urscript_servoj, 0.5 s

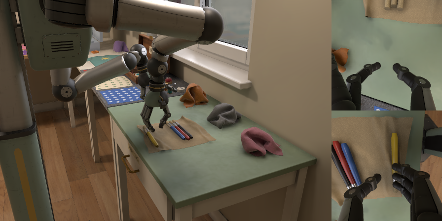R joints 80 10 -110 106 -70 -13 8, 368 -3 813, -5 1 -100, -100 6 5, 23, tips 0 -21 145, 23 20 147, 0 20 147, -23 20 147. L joints -6 -5 0 120 31 -100 -30, 457 220 822, 25 -17 -95, -97 -4 -25, 25, tips 0 22 145, 23 -103 129, 0 -21 147, -23 -103 129. Torso joints 772. Base. Camera -33 -996 1327, 38 84 -39, 91 -41 -1
servoj([1.4009, 0.1809, -1.9267, 1.8429, -1.2286, -0.2210, 0.1361]) # right
rq_move(208) # right
set_thumb([0.000, -0.021, 0.145]) # right
set_index([0.023, 0.020, 0.147]) # right
set_middle([0.000, 0.020, 0.147]) # right
set_ring([-0.023, 0.020, 0.147]) # right
servoj([-0.1070, -0.0858, 0.0019, 2.0864, 0.5358, -1.7441, -0.5214]) # left
rq_move(204) # left
set_thumb([0.000, 0.022, 0.145]) # left
set_index([0.023, -0.103, 0.129]) # left
set_middle([0.000, -0.021, 0.147]) # left
set_ring([-0.023, -0.103, 0.129]) # left
set_torso([0.772])
set_base([0.000, 0.000, 0.0000])

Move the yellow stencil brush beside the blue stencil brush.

servoj([1.3573, 0.1744, -1.9500, 1.8762, -1.2184, -0.2807, 0.1875]) # right
rq_move(207) # right
set_thumb([0.000, -0.022, 0.145]) # right
rq_move(203) # left
set_index([0.023, -0.102, 0.129]) # left
set_ring([-0.023, -0.103, 0.128]) # left
set_base([0.000, 0.000, 0.0002])
